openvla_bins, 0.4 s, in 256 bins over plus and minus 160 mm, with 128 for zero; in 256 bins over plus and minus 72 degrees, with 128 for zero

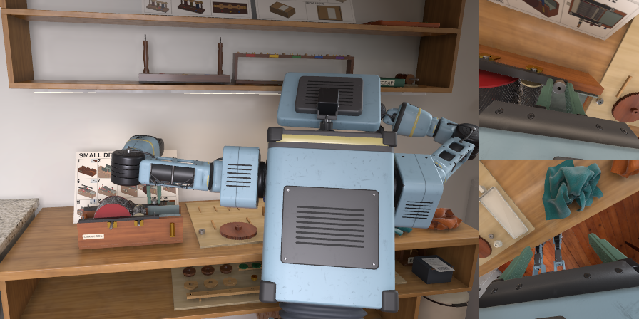R 486 29 1505, -2 97 24, 99 5 -9, 110. L -327 156 1547, -3 97 25, 97 -4 24, 24. Base. Camera 654, 2 -97 -24

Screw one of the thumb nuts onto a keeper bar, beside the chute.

128 128 128 128 128 128 255 128 128 128 128 128 128 91 128 128 128
